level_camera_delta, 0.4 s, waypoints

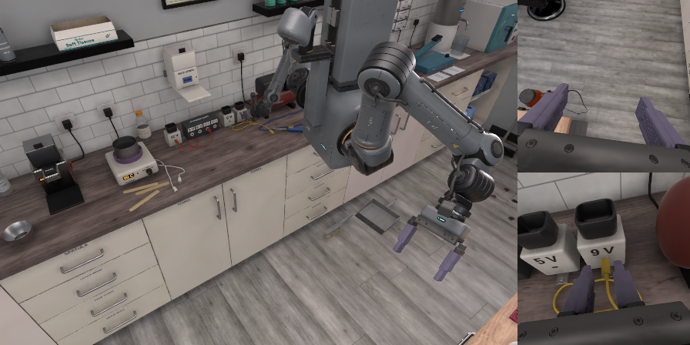R -90 990 1646, -47 58 67, 82 0 57, 29. L 355 660 449, -50 74 -46, -55 14 82, 94. Base. Camera 1047, -1 65 76, 100 2 0

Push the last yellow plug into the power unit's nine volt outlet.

R515490470487450487500 L500499500 B499500500
